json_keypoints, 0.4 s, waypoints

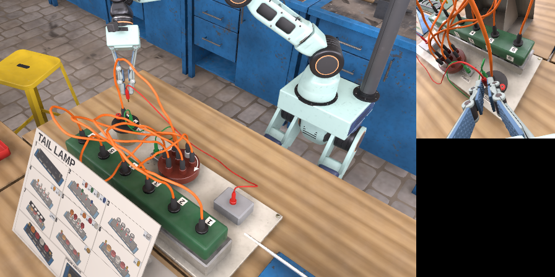R 542 -382 188, 44 48 -76, 74 -68 0, 10. Base. Camera 1143 438 905, -57 -47 -68, -65 76 2
{"arm": {"points": [489.7, -439.7, 278.9, 531.3, -371.8, 187.9, 553.2, -391.9, 187.8]}, "base": [0.0, 0.0, 0.000]}

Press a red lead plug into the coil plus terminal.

{"arm": {"points": [510.7, -464.6, 243.2, 561.7, -395.4, 158.4, 579.9, -413.6, 158.4]}, "base": [-0.2, 0.1, 0.000]}
